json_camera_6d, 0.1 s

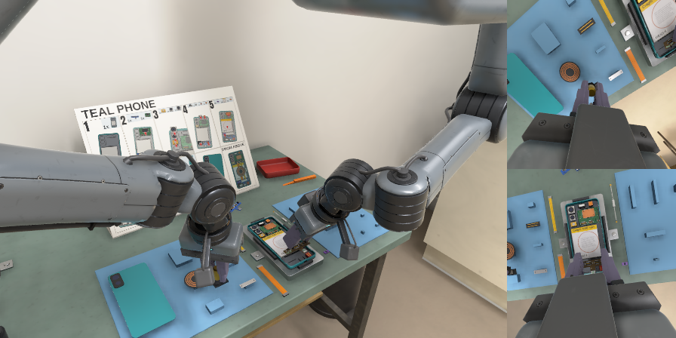R 93 143 726, -32 56 77, 82 -25 52, 35. L -67 187 630, 1 73 68, 98 12 -14, 14. Base. Camera 521, 4 -88 -47
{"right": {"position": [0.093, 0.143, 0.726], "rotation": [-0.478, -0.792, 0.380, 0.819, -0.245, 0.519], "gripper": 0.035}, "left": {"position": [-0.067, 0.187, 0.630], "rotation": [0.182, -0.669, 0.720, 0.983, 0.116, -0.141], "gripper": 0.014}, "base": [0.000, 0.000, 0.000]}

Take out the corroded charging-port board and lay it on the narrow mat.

{"right": {"position": [0.100, 0.141, 0.731], "rotation": [-0.478, -0.792, 0.380, 0.819, -0.245, 0.519], "gripper": 0.030}, "left": {"position": [-0.066, 0.187, 0.630], "rotation": [0.183, -0.669, 0.720, 0.983, 0.116, -0.141], "gripper": 0.000}, "base": [0.000, 0.000, 0.000]}
